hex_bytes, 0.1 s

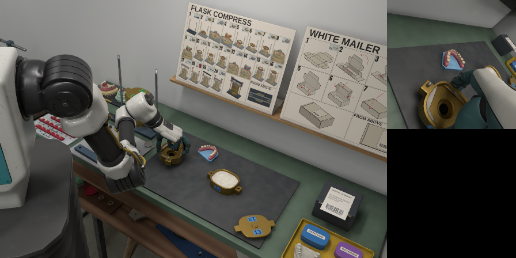R -38 885 1067, -1 100 0, 100 1 0, 78, tips 16 1 125, 24 95 126, 6 93 125, -10 40 60, -21 40 54. Base. Camera 934, 3 59 80, 100 -5 0

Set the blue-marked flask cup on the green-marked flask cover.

87177E74A7FF7FF75956B800800800800800800800800800800800800800800800800800800
